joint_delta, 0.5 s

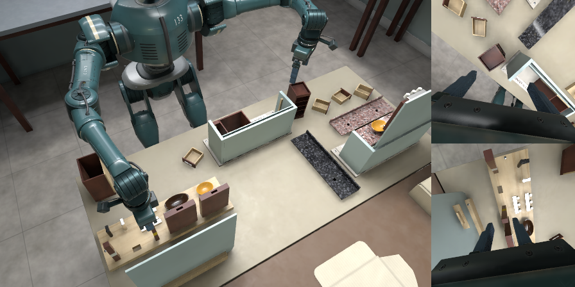R joints 95 23 -101 33 -80 89 -80, 642 -297 188, 0 0 -100, -100 -1 0, 41. L joints 107 79 -91 105 98 -103 58, 395 412 260, 0 -1 -100, 51 -86 1, 110. Torso joints 378. Base. Camera 1045 -292 1039, -52 28 -81, 47 88 0

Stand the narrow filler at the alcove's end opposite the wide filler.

R469512498525494465514500 B500500500
